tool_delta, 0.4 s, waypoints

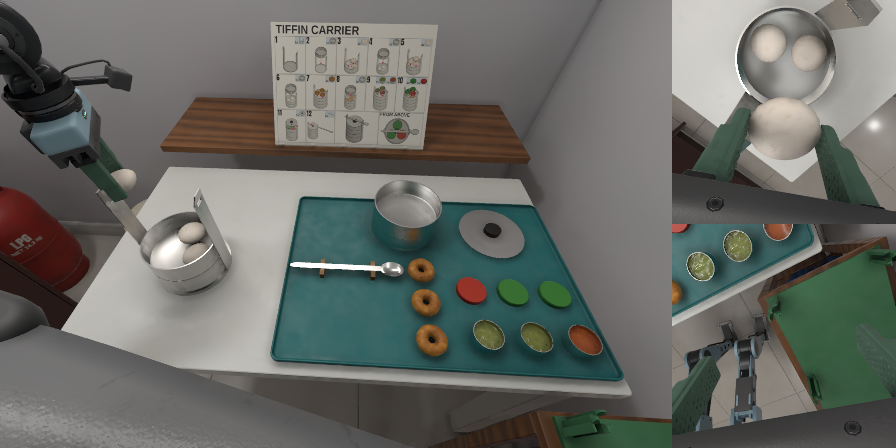R 401 255 85, 1 100 0, 96 -1 -27, 110. L -347 311 356, 6 100 2, 45 0 -89, 53. Base. Head 16 49. Camera 573, 0 76 65, 100 0 0

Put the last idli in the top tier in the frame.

R500500500 L487499636500468500498 B500500500 E500500
